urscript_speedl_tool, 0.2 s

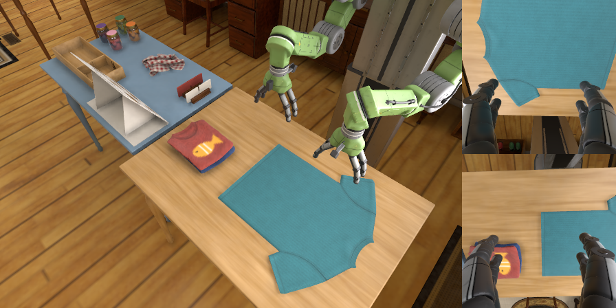R 134 733 809, 0 100 0, 71 0 -70, 126, tips 18 -74 147, 18 74 147, -18 74 147, -18 -74 147. L 318 774 575, 0 100 0, -71 0 70, 126, tips 18 74 147, 18 -74 147, -18 -74 147, -18 74 147. Base. Camera 972, -3 78 63, 100 4 0

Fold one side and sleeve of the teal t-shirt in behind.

speedl(in_tool([-0.006, -0.002, 0.002, -0.01, 0.02, 0.00]), a=5) # right
rq_move(0) # right
set_thumb([0.000, 0.000, 0.000]) # right
set_index([0.000, 0.000, 0.000]) # right
set_middle([0.000, 0.000, 0.000]) # right
set_ring([0.000, 0.000, 0.000]) # right
speedl(in_tool([0.006, 0.002, 0.002, 0.01, -0.02, 0.00]), a=5) # left
rq_move(0) # left
set_thumb([0.000, 0.000, 0.000]) # left
set_index([0.000, 0.000, 0.000]) # left
set_middle([0.000, 0.000, 0.000]) # left
set_ring([0.000, 0.000, 0.000]) # left
set_base([0.211, 0.000, 0.00])
